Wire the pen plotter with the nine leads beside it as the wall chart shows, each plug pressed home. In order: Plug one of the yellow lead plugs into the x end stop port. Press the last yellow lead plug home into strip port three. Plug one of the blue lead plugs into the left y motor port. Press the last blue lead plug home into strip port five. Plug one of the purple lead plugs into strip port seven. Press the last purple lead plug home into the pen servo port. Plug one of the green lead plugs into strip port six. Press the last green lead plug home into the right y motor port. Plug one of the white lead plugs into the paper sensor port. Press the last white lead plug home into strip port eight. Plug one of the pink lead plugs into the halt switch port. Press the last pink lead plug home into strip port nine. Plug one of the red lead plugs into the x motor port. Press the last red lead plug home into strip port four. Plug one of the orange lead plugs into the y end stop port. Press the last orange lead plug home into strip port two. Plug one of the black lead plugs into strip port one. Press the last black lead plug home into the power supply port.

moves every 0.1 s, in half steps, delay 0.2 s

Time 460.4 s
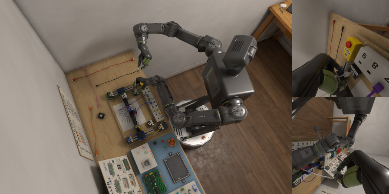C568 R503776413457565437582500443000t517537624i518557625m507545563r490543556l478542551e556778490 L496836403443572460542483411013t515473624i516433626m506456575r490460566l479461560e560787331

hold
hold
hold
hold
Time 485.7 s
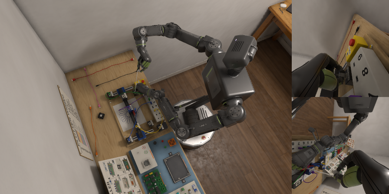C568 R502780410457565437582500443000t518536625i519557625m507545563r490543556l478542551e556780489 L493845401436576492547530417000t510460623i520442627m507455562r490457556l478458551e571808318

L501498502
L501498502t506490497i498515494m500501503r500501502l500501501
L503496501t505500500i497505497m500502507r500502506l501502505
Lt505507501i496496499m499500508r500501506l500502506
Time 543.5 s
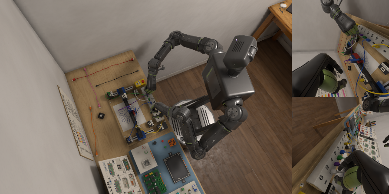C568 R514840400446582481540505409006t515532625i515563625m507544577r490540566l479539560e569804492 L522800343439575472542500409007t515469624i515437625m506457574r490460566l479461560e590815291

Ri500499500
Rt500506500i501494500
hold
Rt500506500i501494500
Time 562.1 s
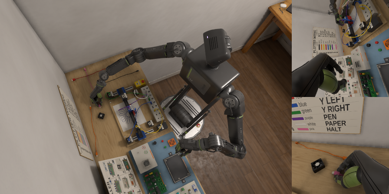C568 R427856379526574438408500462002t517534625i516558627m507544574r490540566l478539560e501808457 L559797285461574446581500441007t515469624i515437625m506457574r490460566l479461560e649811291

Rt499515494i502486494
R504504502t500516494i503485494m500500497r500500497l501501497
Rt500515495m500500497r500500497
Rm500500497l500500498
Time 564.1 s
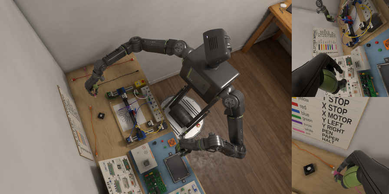C568 R423828390514593467408500462001t516535625i516557626m507544565r490542558l478541552e496790467 L559797285461574446581500441007t515469624i515437625m506457574r490460566l479461560e649811291

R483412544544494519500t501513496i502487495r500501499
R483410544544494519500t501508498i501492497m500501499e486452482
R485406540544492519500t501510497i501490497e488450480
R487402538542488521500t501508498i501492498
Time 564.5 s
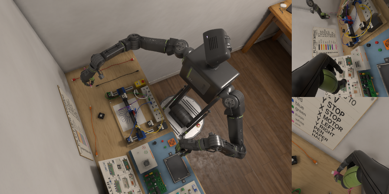C568 R418811401501600499409500459001t516535625i516556626m507544564r490543557l478541551e493781465 L559797285461574446581500441007t515469624i515437625m506457574r490460566l479461560e649811291

R487400538538486521500
R489400536536484519500m500499501r500499501l500500501
R497398526534480519500
R508402514532474521500m500499502
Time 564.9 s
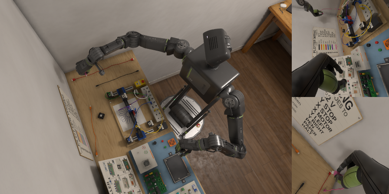C568 R413790411484595528413500451002t516534625i516557626m507545563r490543557l478541551e491771462 L559797285461574446581500441007t515469624i515437625m506457574r490460566l479461560e649811291

R528414493526466521500
R545428473520458520500
R559444455516452516500e506488518
R565458445512450514500e504490514
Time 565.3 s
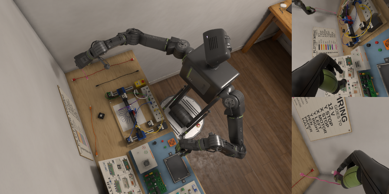C568 R415771412463583541426499433001t516534625i516557626m507544565r490542558l478541552e491764462 L559797285461574446581500441007t515469624i515437625m506457574r490460566l479461560e649811291

R569466438508452512500t502510497i502490496m500500499e504494512
R571470434506452510500t502511497i502488496r500501499l501500499
R571476434504450508500t502513496i502487495m500501498
R572478432502450508500t501515495i502486495
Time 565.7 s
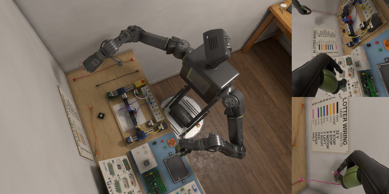C568 R428762400441575530454500411001t516534625i516556626m507544565r490542558l478541552e492762466 L559797285461574446581500441007t515469624i515437625m506457574r490460566l479461560e649811291

R572482432500452508500t501516494i502485494r499500499
R572484430500452506500t501514495i502487495
R572486430500450506500t501514495i503486494
R572488428500450504500t501515495i503485494
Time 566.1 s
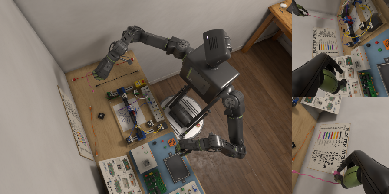C568 R443757384429570508489500401001t517535624i516556626m507545563r490543556l479541551e492763466 L559797285461574446581500441007t515469624i515437625m506457574r490460566l479461560e649811291

R570490428498452504500
R570492428498452504500e493498472
R566492432498454504500t501513496i501487495l500500499
R565492435498456504500t501511496i501488496
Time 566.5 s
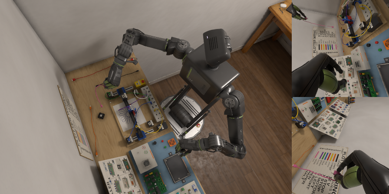C568 R458755368429568481525500403001t517535624i517556626m507545563r490543556l478541551e490763461 L559797285461574446581500441007t515469624i515437625m506457574r490460566l479461560e649811291

R561494437498460502500t501510497i501490497
R555496441498462502500t500507498i501493498l500500501
R549496447498466502500m500499501r500500501
R545496453498470500500
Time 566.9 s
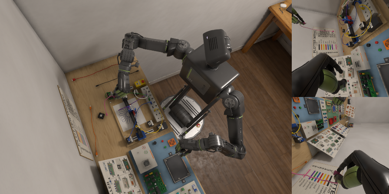C568 R471754352437566459554500416001t517535624i516557626m507545563r490543556l478541550e489763453 L559797285461574446581500441007t515469624i515437625m506457574r490460566l479461560e649811291

R539496461498472500500m500499502l501500501
R533498465498476502500
R529498469498480502500
R525498473500484500500
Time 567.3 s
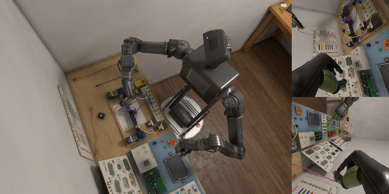C568 R481754342447565445572500430001t517534624i516557626m507544564r490543557l478541552e488764444 L559797285461574446581500441007t515469624i515437625m506457574r490460566l479461560e649812291

R522498480500486500500
R518498484500488500500
R512498492
R504498500498498500500
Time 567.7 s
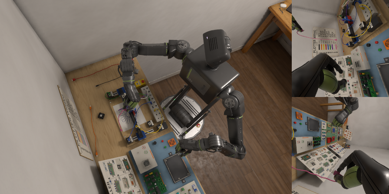C568 R486754336454564439580500439001t517534624i516557626m507544565r490543557l478541552e488765438 L559797285461574446581500441007t515469624i515437625m506457574r490460566l479461560e649811291

hold
R500498504500500500500
hold
B499500499
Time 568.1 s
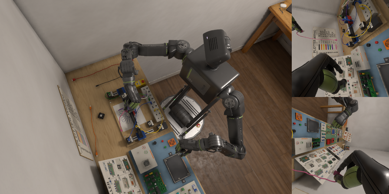C568 R487754335455564438581500441001t517534624i516557626m507544565r490543557l478541552e488765437 L559797285461574446581500441007t515469624i515437625m506457574r490460566l479461560e649812291

B495501492
B486504479
B475507464
B466510451
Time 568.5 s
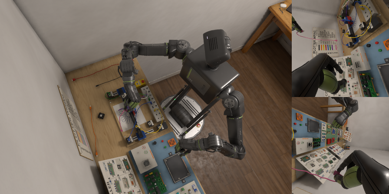C568 R486754337454564439580500440001t517534624i516557626m507544565r490543557l478541552e489765438 L558797286460574446580500440007t515469624i515437625m506457574r490460566l479461560e649812291

B459512441
B453514433
B451515428
B451516427
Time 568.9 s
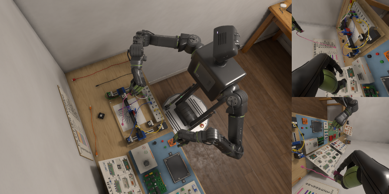C568 R493754363445564447569500428001t517534624i516557626m507544565r490543557l478541552e507765460 L556797302452574453570500428007t515469624i515437625m506457574r490460566l479461560e646811292

B452516429
B455514435
B461512443
B469509454
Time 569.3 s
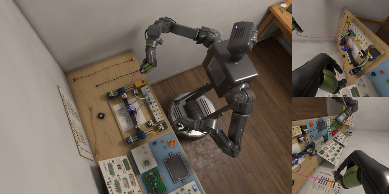C568 R508754396435564459553500415001t517534624i516557626m507544565r490543557l478541552e542765487 L556797322443574464553500415007t515469624i515437625m506457574r490460566l479461560e642811294

B479506468
B489503483
hold
hold
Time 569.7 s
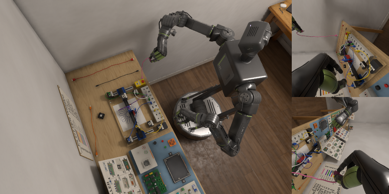C568 R520753413430564468542500409001t517534624i516557626m507544565r490543557l478541552e568765501 L559797334439574472542500409007t515469624i515437625m506457574r490460566l479461560e639812295

hold
hold
hold
hold
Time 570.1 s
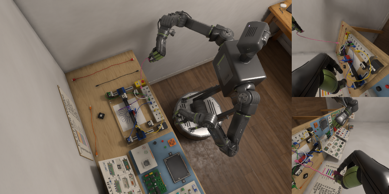C568 R518754413431565468541500409001t517534624i516557626m507544565r490543557l478541552e570765501 L557797334439574472542500409007t515469624i515437625m506457574r490460566l479461560e639812295

hold
hold
hold
hold
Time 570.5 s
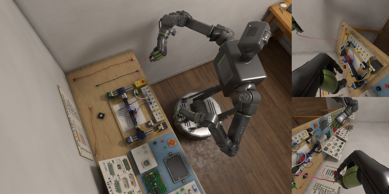C568 R519754413430564468541500409001t517534624i516557626m507544565r490543557l478541552e570765501 L558797334439574472542500409007t515469624i515437625m506457574r490460566l479461560e639811295

hold
hold
hold
L496500521t500506500i500495500
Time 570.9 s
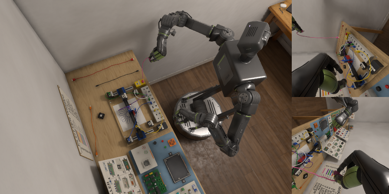C568 R519754413430564468541500409001t517534624i516557626m507544565r490543557l478541552e570765501 L558797334439574472542500409007t515469624i515437625m506457574r490460566l479461560e639812295

L489504541
L483504559499500503500
L480506572
L476508586
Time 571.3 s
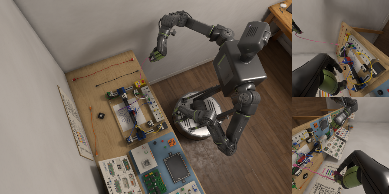C568 R519754413430564468541500409001t517534624i516557626m507544565r490543557l478541552e570765501 L556798339439574472542500409014t515474624i515433625m506457574r490460566l479461560e636812297

L472510598499500503500e426518560
L466512608e422520576
L462514617499502503500e424516584
L459512619499502503500e430510586
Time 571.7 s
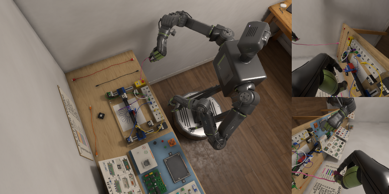C568 R519754413430564468541500409001t517534624i516557626m507544565r490543557l478541552e570765501 L550800358438573471542500409016t515475624i515432625m506457574r490460566l479461560e623815306

L459514619499502503500e437508590
L457514616499500503500
L455516613500500504500
L456516603500502504500e457480558
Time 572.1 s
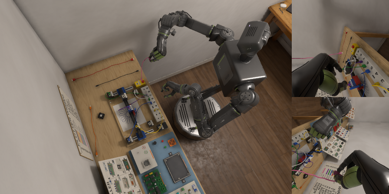C568 R519754413430564468541500409001t517534624i516557626m507544565r490543557l478541552e570765501 L540804384437572471541499409016t515475624i515432625m506457574r490460566l479461560e607817325

L457516588499502503500e463474547
L457514569499500503500
L457512553
L461512532
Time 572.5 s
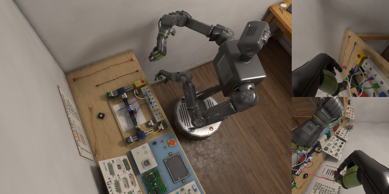C568 R519754413430564468541500409001t517534624i516557626m507544565r490543557l478541552e570765501 L530807405435570470541499409016t515475624i515432625m506457574r490460566l479461560e597814340

L467508515501502502500
L480504502
hold
hold
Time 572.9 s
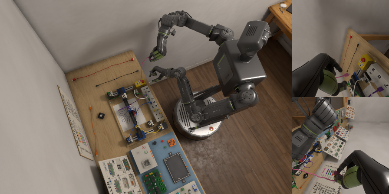C568 R519754414430564468541500409001t517534624i516557626m507544565r490543557l478541552e570765501 L522810412435569470541499409016t515475624i515432625m506457574r490460566l479461560e594812347

hold
hold
hold
L502498496
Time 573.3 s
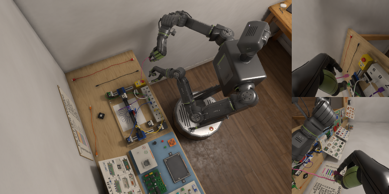C568 R519754413430564468541500409001t517534624i516557626m507544565r490543557l478541552e570765501 L521810412434569470541500409016t515475624i515432625m506457574r490460566l479461560e594812347

hold
hold
hold
L493500500500504500500t500497500i500503499
L482504501500508500500t501486497i502514496m500500498r500500498l500500498
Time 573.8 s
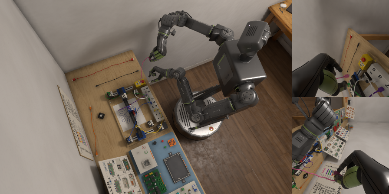C568 R519754413430564468541500409001t517534624i516557626m507544565r490543557l478541552e570765501 L521810411434569470541500409016t515475624i515432625m506457574r490460566l479461560e594812347

Rt499507498i501491497r500499501 L472506500500510500500t500494499i500506499m500500499r499500500l501500500
L468510500500510500500t501484495i502516495m500500498r500500498l500500498
L462510499496510498500t500500501i499498501m500500501r500500501l500500501
L461510497491508496500t500507502i499492502r500500501
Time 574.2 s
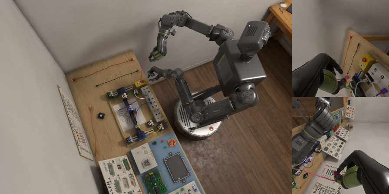C568 R519754413430564468541500409001t516534624i516557626m507544565r490543557l478541552e570765501 L518811412433570473537499407002t516466622i517441623m506457573r490460565l479461559e594811347

L466508497485506495500
L470506497480504493500m500500501
L476504495484502496500
L483504494491502496500
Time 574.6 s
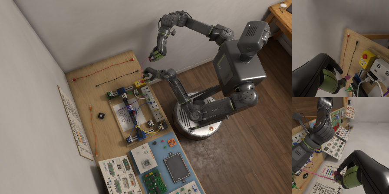C568 R519754413430564468541500409001t516534624i516557626m507544565r490542558l478541552e570765501 L509814412434570473531492405008t515469624i516437625m506456574r490460566l478461559e590806349

L492502495
hold
hold
hold
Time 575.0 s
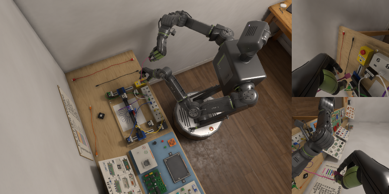C568 R519754414430564468541500409001t516534624i516557626m507544565r490542558l478541552e570765501 L505815411436570468529483406012t515472624i515434625m506457574r490460566l478461559e588802351

L502498496499494503500t500496500i500503500
L501498495499490503500
Rt501507498 L501498495499490503500t500499500i500501500
L501500495499492503500t500497499i500503499m500500499r500500499l501500499
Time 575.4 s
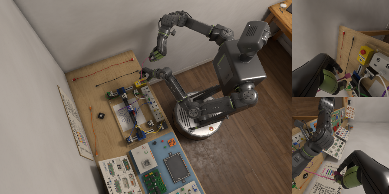C568 R519754413430564468541500409001t516534624i516557626m507544565r490542558l478541552e570765501 L505815411436569466531483406011t515472624i515435625m506457574r490460566l478461559e588802351

L502500496499494503500t500499500i500501500m499500500r500500501l501500500
Lt500497500i500503500m500500499r500500499
Lt500495499i501505499m500500497r500500497l500500498
Lt499498501i500502501m500500501r500500501l500500501
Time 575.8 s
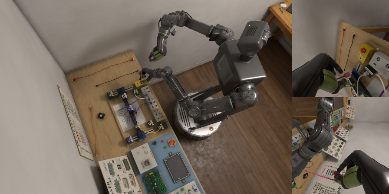C568 R519754413430564468541500409001t516534624i516557626m507544565r490542558l478541552e570765501 L504815410437568462537483409006t516468624i516438625m506457574r490460566l479461559e588802352

Lt499498501i500502501m500500501r500500501l500500501
Lt500499501i500501501
Lt500496500i500505500
Lt500494500i500506500
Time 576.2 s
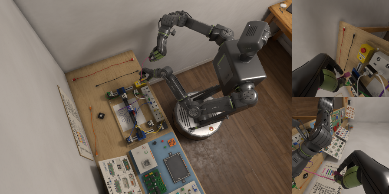C568 R519754413430564468541500409001t516534624i516557626m507544565r490542558l478541552e570765501 L504815410437568462537483409002t515466624i516440626m506457574r490460566l479461559e588802352

hold
Lt500495500i501506499
Lt500493500i501507499
Lt500493499
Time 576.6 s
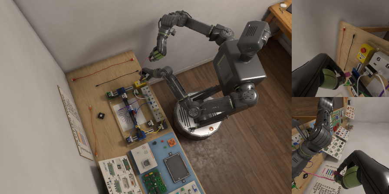C568 R519754413430564468541500409001t516534624i516557626m507544565r490542558l478541552e570765501 L504815410437568462537483409000t515461625i516445626m506457574r490460566l479461560e588802352

Lt500493499i501508498
Lt500493498l500500499
Lt501489496i502512496m500500497r500500497l500500497
hold
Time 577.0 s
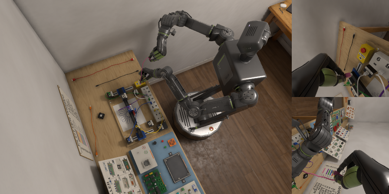C568 R519754413430564468541500409001t516534624i516557626m507544565r490542558l478541552e570765501 L504815410437568462537483409000t515460626i516446626m506457574r490460566l479461560e588802352

Lm500500497r500500497
Lm500500497r500500497l501499498
Lm500500497r500500497l501499498
Lm500500497l501499498
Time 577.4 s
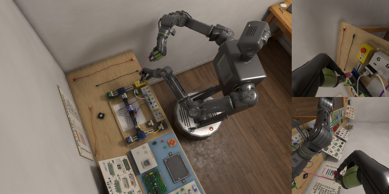C568 R519754413430564468541500409001t516534624i516557626m507544565r490542558l478541552e570765501 L504815410437568462537483409000t515460625i516446626m506457571r490460563l479461557e588802352

Lm500500497r500500497l500500498
Lm500500497l500500498
Lr500499498l500500498
Lm500499498l500499498
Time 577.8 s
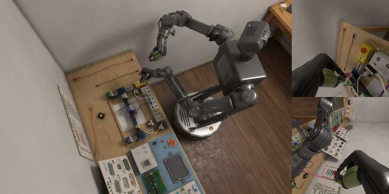C568 R519754413430564468541500409001t516534624i516557626m507544565r490542558l478541552e570765501 L504815410437568462537483409000t515460625i516446626m506456568r490460560l479460555e588802352

hold
Lr500499499
hold
R500500504 L499498505503500501500r499499499
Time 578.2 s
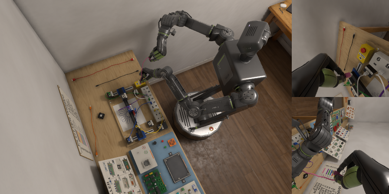C568 R519754413430564468541500409001t516534624i516557626m507544565r490542558l478541552e570765501 L504815410437568462537483409000t515460625i516446626m506456565r490459558l478459552e588802352

R494506517 L493500516505498501500e493486504
R490514527 L489504525512498505500e491484501
R488522530 L488510528520498507500e497492495
R489534529 L490524527522498506500e503506501
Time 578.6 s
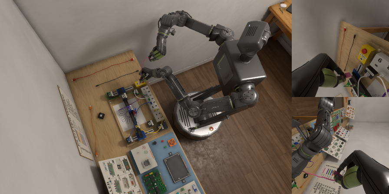C568 R518755415430564468541500409001t516534624i516557626m507544565r490542558l478541552e570766503 L503815411437568463538485409000t515460625i516446626m506455565r490458557l478459552e587801353

R491550528 L490542527515498503500e502504508
R493562523t502508498i501492498 L494556525509500499500e499500510
R497558515 L497554515e498494504
R500550507 L501546506502500499500e497494499
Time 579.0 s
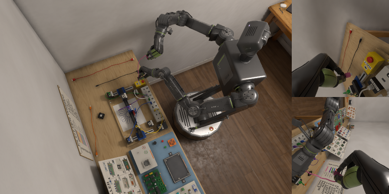C568 R515763422430564468541500409001t516534624i516557626m507544565r490542558l478541552e573771508 L500821418435570471540498408000t515460625i516446626m506455565r490458557l478459552e587801353

R503540501 L503538501502500499500e496492498
R503526498 L503526498e496492498
R503508498 Le498496501
hold
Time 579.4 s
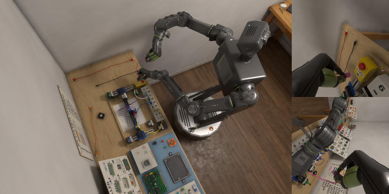C568 R514774425430564468541500409001t517534625i516557626m507544565r490542558l478541552e576777511 L500832421436571472540500408000t515460625i516446626m506455565r490458557l478459552e587800353

R503498498
hold
Rt499507498
hold
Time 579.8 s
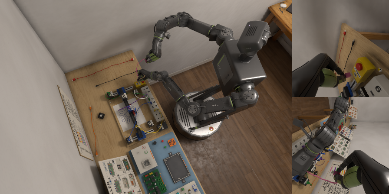C568 R514776425430564468541500409001t517534625i516557626m507544565r490542558l478541552e577778512 L500834420436572472540500408000t515460625i516446626m506455565r490458557l478459552e587800352

L503498498
R502498496 L503500498500502500500
R501502495 L500504496
R499506494 L499506494500502500500
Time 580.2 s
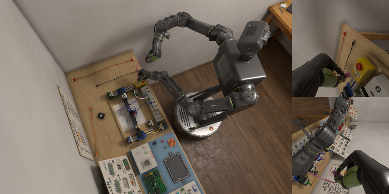C568 R514776424430564468541500409001t516534624i516557626m507544565r490542558l478541552e577778512 L500834421436572472540500408000t515460625i516446626m506455565r490458557l478459552e587800352

R497510495 L499508494500504500500
R497510495 L498508492500504500500
R499508494 L499508494498504501500
L500504496
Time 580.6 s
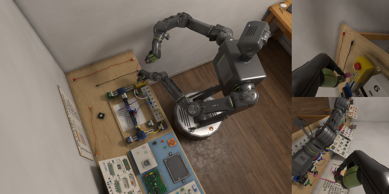C568 R513777424430564468541499409001t516534624i516557626m507544565r490542558l478541552e576779511 L499835420435572474538500407000t515460625i516446626m506455565r490458557l478459552e587800352

hold
R502498499
hold
hold
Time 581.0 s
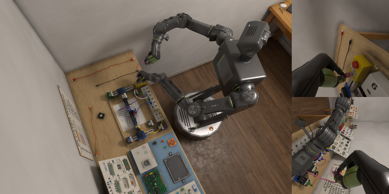C568 R513779423430564468542500409001t516534624i516557626m507544565r490542558l478541552e576779511 L498837419435571474536499407000t515460625i516446626m506455565r490458557l478459552e587800352

hold
L502498499500506500500
L502500499500508500500
L501502497
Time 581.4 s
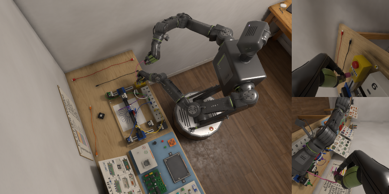C568 R513779423430564468541499409001t516534624i516557626m507544565r490542558l478541552e576779511 L498837419435571474535499406000t515460625i516446626m506455565r490458557l478459552e587800352

L502502499
L503504498503498501500
L505504497505496501500
L504502495505496501500
